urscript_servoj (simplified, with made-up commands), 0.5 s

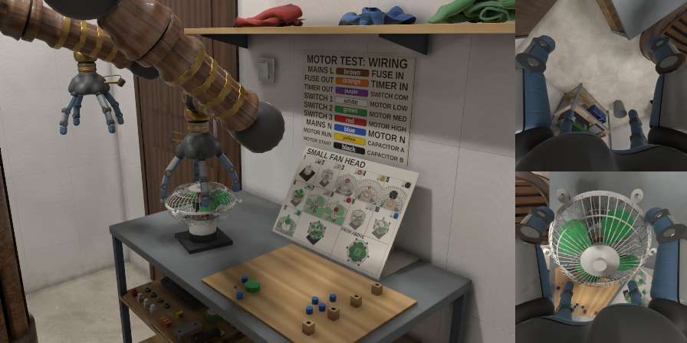R joints 15 51 -82 90 50 -96 107, 612 86 171, 0 0 -100, 79 -61 0, 195, tips 0 -110 178, 108 -1 179, 0 107 179, -109 0 179. L joints -18 70 87 106 -71 -98 3, 562 562 324, 0 0 -100, 0 -100 0, 195, tips 0 110 179, 110 0 179, 0 -110 179, -110 0 179. Torso joints 537. Base. Camera -330 -930 634, 73 62 -28, 64 -77 -1
right: servoj([0.2615, 0.8906, -1.4255, 1.5660, 0.8778, -1.6722, 1.8657])
right: rq_move(0)
right: set_thumb([0.000, -0.110, 0.178])
right: set_index([0.108, -0.001, 0.179])
right: set_middle([0.000, 0.107, 0.179])
right: set_ring([-0.109, 0.000, 0.179])
left: servoj([-0.3073, 1.2188, 1.5170, 1.8569, -1.2426, -1.7171, 0.0553])
left: rq_move(0)
left: set_thumb([0.000, 0.110, 0.179])
left: set_index([0.110, 0.000, 0.179])
left: set_middle([0.000, -0.110, 0.179])
left: set_ring([-0.110, 0.000, 0.179])
set_torso([0.537])
set_base([0.000, 0.000, 0.0000])

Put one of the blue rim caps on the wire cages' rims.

right: servoj([0.2596, 0.9392, -1.3954, 1.6239, 0.9323, -1.7364, 1.9025])
right: set_thumb([0.000, -0.124, 0.170])
right: set_index([0.122, 0.000, 0.171])
right: set_middle([0.000, 0.123, 0.171])
right: set_ring([-0.123, 0.000, 0.170])
set_base([0.000, 0.000, -0.0003])
